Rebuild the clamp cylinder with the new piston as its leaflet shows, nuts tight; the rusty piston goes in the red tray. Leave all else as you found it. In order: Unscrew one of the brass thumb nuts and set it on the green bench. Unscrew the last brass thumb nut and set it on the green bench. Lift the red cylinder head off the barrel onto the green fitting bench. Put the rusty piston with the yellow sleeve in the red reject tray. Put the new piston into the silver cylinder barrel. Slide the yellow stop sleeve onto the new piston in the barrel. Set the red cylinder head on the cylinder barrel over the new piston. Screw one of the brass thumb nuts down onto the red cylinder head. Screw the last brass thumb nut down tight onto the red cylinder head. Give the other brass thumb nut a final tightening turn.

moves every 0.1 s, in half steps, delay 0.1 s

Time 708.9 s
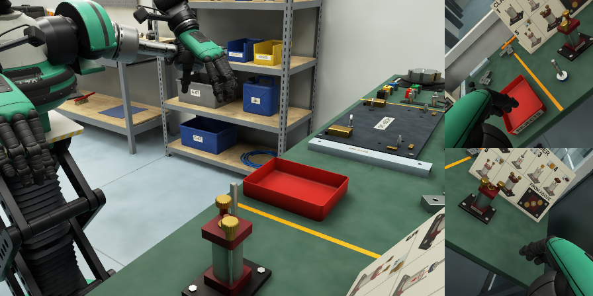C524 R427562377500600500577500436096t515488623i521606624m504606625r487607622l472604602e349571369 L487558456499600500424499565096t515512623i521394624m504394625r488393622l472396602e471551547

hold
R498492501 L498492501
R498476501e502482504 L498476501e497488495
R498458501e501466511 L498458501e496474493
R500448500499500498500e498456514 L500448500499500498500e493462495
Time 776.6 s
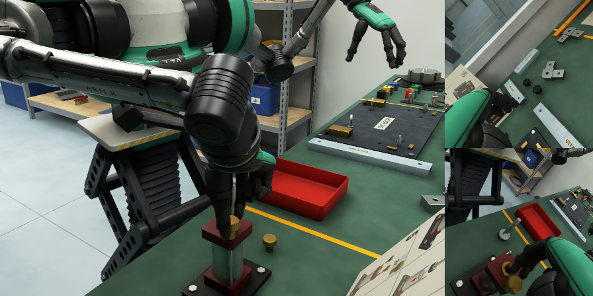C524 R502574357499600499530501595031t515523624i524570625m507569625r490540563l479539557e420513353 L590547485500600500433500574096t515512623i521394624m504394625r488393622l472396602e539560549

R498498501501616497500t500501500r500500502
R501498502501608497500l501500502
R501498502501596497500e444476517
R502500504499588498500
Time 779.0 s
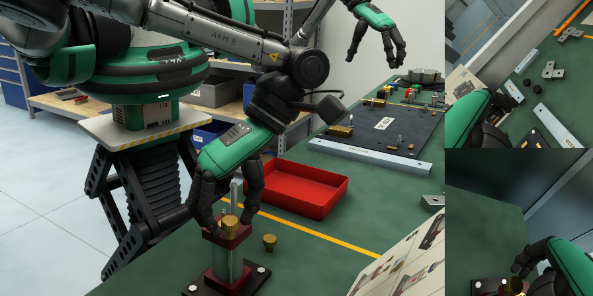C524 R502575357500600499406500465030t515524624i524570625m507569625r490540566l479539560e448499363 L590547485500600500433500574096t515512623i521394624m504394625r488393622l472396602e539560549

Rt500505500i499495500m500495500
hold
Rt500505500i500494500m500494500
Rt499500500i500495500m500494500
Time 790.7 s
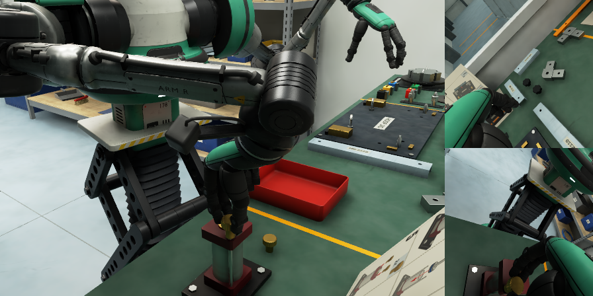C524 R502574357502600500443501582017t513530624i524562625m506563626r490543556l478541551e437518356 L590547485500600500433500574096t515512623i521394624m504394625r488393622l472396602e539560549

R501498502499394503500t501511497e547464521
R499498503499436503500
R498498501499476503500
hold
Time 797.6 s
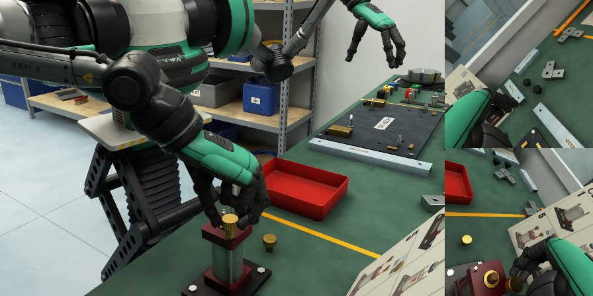C524 R502574357499600499598501520018t516531624i524563625m506563625r490542556l478542551e397512357 L590547485500600500433500574096t515512623i521394624m504394625r488393622l472396602e539560549

R498498496502394499500
R501498497503386501500e596512486
R501498497503380501500
R500496500501380502500
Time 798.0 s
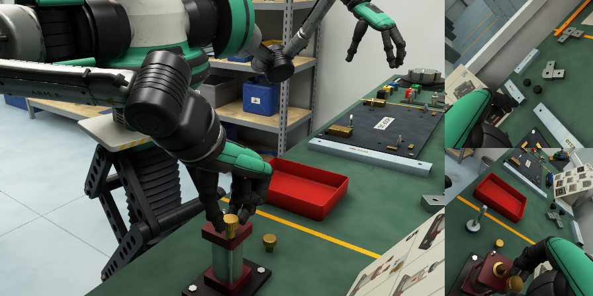C524 R502574357500600499561501579017t515531624i524563625m506564625r490542556l478542551e409519353 L590547485500600500433500574096t515512623i521394624m504394625r488393622l472396602e540560549

R500498500501380502500e615498507
R500498500501380502500e613484515
R500496500501380502500
R499496503498380501500e583488523
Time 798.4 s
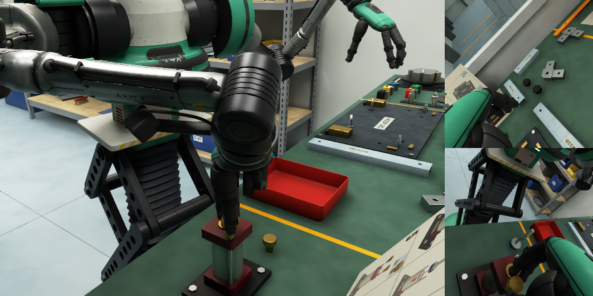C524 R502574357500600500482500598017t514531624i524563625m506564625r490542556l478542551e431518354 L590547485500600500433500574096t515512623i521394624m504394625r488393622l472396602e539560549

R499498503498380501500e568476524
R501498502498382501500e557454525
R501496502499414503500e535454521
R499496503499458503500
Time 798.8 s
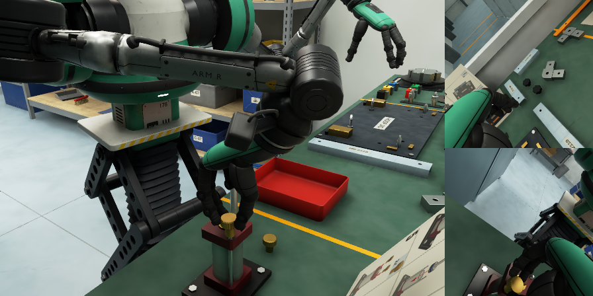C524 R502574357501600500415501553017t514531624i524562625m506564625r490542556l478542551e445513359 L590547485500600500433500574096t515512623i521394624m504394625r488393622l472396602e539560549

hold
hold
hold
R500498500
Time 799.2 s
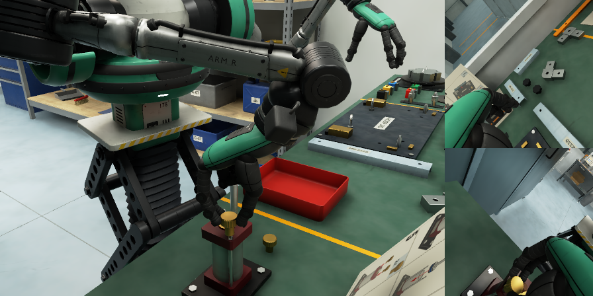C524 R502573357500600500407500536017t514531624i524562625m506564625r490542556l478542551e447510360 L590547485500600500433500574096t515512623i521394624m504394625r488393622l472396602e539560549

R498494501m500493497r500501499
R497486499500508500500
R496478497500522500500
R496480493502548499500
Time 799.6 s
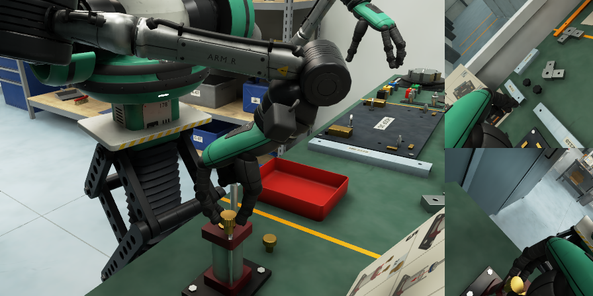C524 R502572357500600500407500538017t514531624i524562625m506564625r490543556l478542551e447510360 L590547485500600500433500574096t515512623i521394624m504394625r488393622l472396602e539560549

R493484490502574499500e471502487
R488492486500598500500e453504481
R487494482500610500500t502511497e435506477
R487498482502614499500e417506477
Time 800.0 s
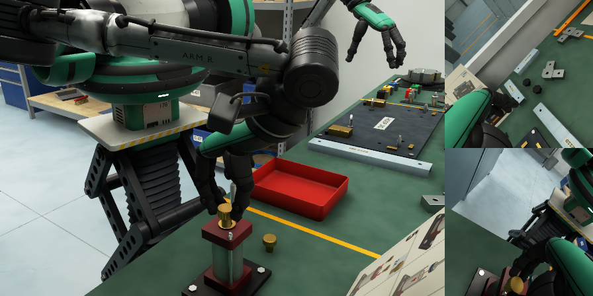C524 R501569355500600499434500575017t514531624i524562625m506564625r490543556l478542551e441510358 L590547485500600500433500574096t515512623i521394624m504394625r488393622l472396602e539560549

R485498483502614499500e401502480
R486498485502616499500e392502485
R486500485500616500500e384498491
R486508480499616498500e383500503
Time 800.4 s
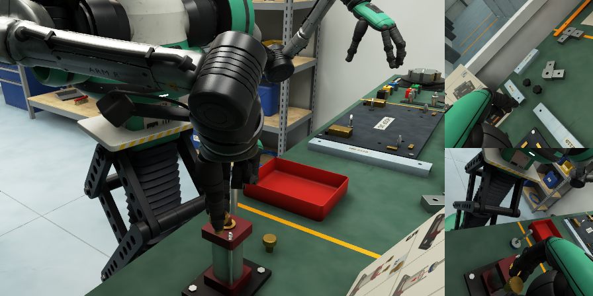C524 R498569352499600500508500600017t514531624i524562625m506564625r490543556l478542551e423511354 L590547485500600500433500574096t515512623i521394624m504394625r488393622l472396602e539560549

R481522476501614497500e381506512
R475542468501612497500e391510519
R470562463501606497500e403516521
R475582468499586498500e433520518
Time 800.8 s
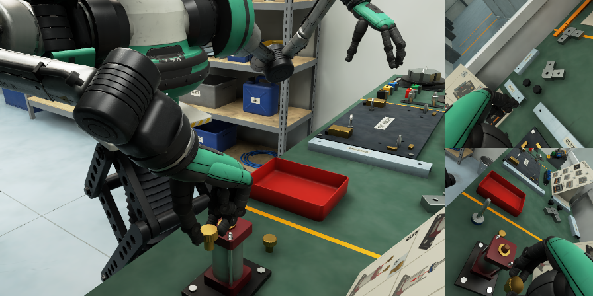C524 R495573347499600500576501565017t514531624i524562625m506564625r490543556l478542551e401511355 L590547485500600500433500574096t515512623i521394624m504394625r488393622l472396602e539560549

R481594476499562498500e461520511
R489602487499534498500e496522500
R496598496499514498500
R498578501
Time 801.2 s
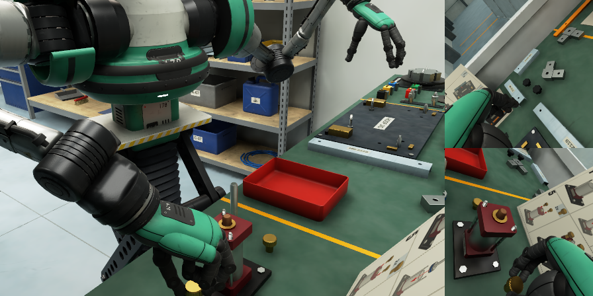C524 R491591342500600501597500523017t514530624i524562625m506564625r490543556l478542551e393515357 L590547485500600500433500574096t515512623i521394624m504394625r488393622l472396602e539560549

R498554501
R500528500
R500514500
hold
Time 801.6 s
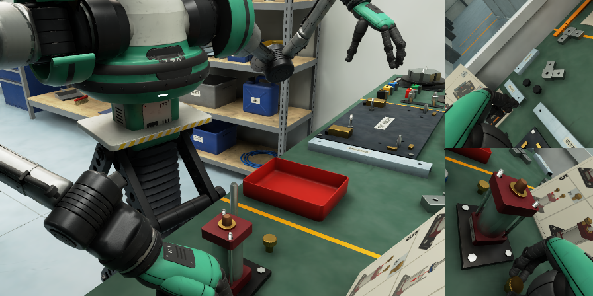C524 R491603342500600501598500522017t514530624i524562625m506564625r490543556l478542551e395519356 L590547485500600500433500574096t515512623i521394624m504394625r488393622l472396602e539560549

hold
hold
Rt501505499i499497499m500497499
R500500500t501500500i500500501m500499500
Rt500499500i500501500m500501500
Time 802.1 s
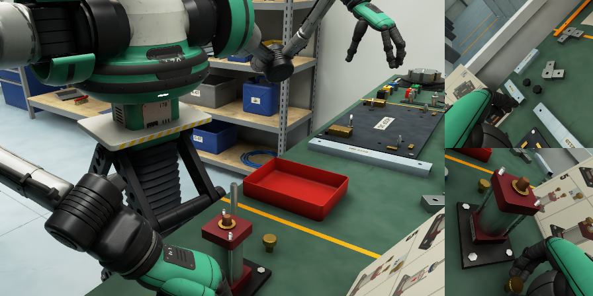C524 R491604342500600500598500522018t514530624i524562625m506564625r490543556l478542551e396519356 L590547485500600500433500574096t515512623i521394624m504394625r488393622l472396602e539560549

R500498500t500499500i500502500m500502500
R500494500t500498500i500502500m500503500
R500482500t500497500i500503500m500503500
R500458500t500492500i500508500m500508500r500499504l500499503
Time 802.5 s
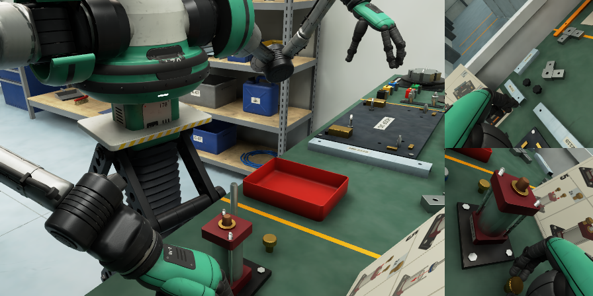C524 R491603342500600500598500522022t515528625i524565626m506566625r490543556l478542551e395519356 L590547485500600500433500574096t515512623i521394624m504394625r488393622l472396602e539560549

R500434500t500488500i500513500m500513500r500499503
R501410502t500484500i500517500m500516500r500498506l501498506e479472508
R501398502t500484500i500517500m500516500r500499504l500499504e479470508
R504394507500506500500m500510500r500500504l500500503e479470513
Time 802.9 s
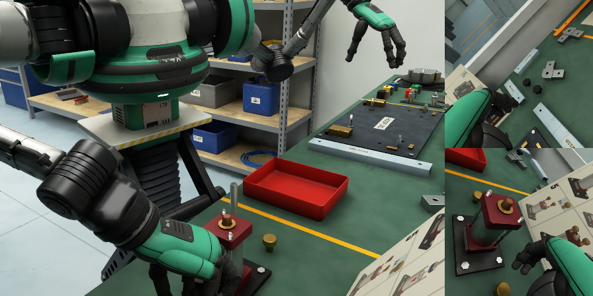C524 R491592342500600500598500522048t514516625i524578626m506580625r490541560l478540554e392516358 L590547485500600500433500574096t515512623i521394624m504394625r488393622l472396602e539560549

R506406517501516502500r500500502l500500502
R515432535501536502500t501498500r500500502
R523456551501554502500r500500502l501500501
R529480562501564502500r500500502l501500501e503484501
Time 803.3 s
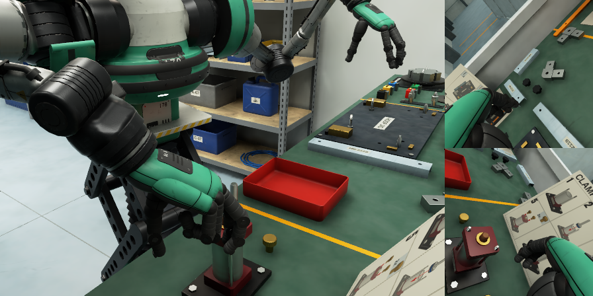C524 R492573345500600500599500510070t515505625i524589626m506589625r490541564l478540558e388511360 L590547485500600500433500574096t515512623i521394624m504394625r488393622l472396602e539560549

R530490565502566499500e517496494
R530498565502568499500r500499501e538504486
R528500555502562499500l500499501e545504482
R525502546499552498500e552492483
